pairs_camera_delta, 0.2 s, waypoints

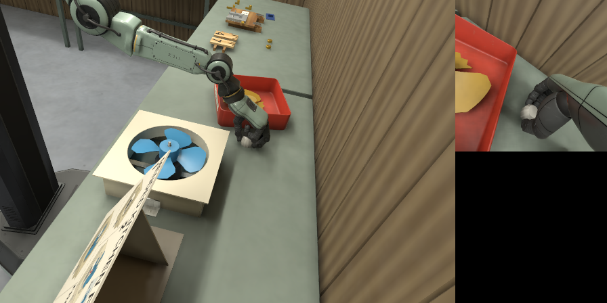R 66 -40 1011, -15 73 67, 96 28 -9, 30, tips 20 31 148, 31 80 150, 8 82 150, -13 49 71. Camera 657, 15 -73 -67

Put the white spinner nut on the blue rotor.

position x=+3 y=-11 z=-10 grip=-15 thumb thumb_x=+2 thumb_y=+18 thumb_z=-5 index index_x=-2 index_y=-9 index_z=-2 middle middle_x=-1 middle_y=-9 middle_z=-3 ring ring_x=+0 ring_y=+1 ring_z=-3
